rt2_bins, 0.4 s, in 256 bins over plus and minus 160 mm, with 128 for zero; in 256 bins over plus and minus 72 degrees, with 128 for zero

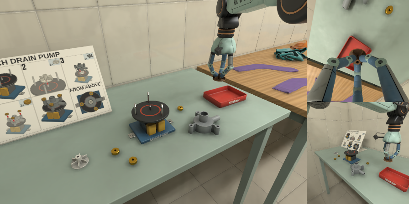R 609 -24 141, -1 0 -100, 93 38 -1, 10, tips 0 -13 146, 10 6 146, -13 6 146. Camera -51 311 422, 86 -6 -51, -10 -99 -5

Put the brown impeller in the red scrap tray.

0 145 90 87 128 128 128 255 128 128 128 128 128 128 128 128 128
